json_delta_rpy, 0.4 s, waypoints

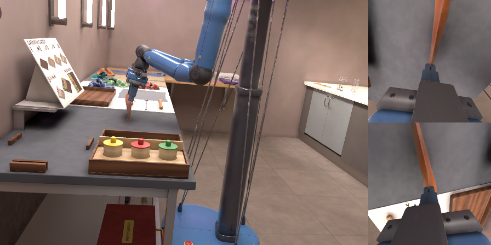R 482 -119 971, 22 5 -97, 94 25 23, 2. L 442 46 971, 22 5 -97, -94 -25 -23, 2. Base. Camera 124 1554 1286, 3 -97 -26, -99 -6 10

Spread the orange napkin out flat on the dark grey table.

{"right": {"position": {"x": 25.2, "y": 9.4, "z": 47.3}, "rotation": {"roll": 1.0, "pitch": -3.7, "yaw": 5.1}, "grip": 0.03}, "left": {"position": {"x": 10.3, "y": 4.0, "z": 46.9}, "rotation": {"roll": 1.3, "pitch": -3.4, "yaw": 5.1}, "grip": 0.03}, "base": {"forward": 0.0, "left": -0.1, "turn_left": 0.0}}
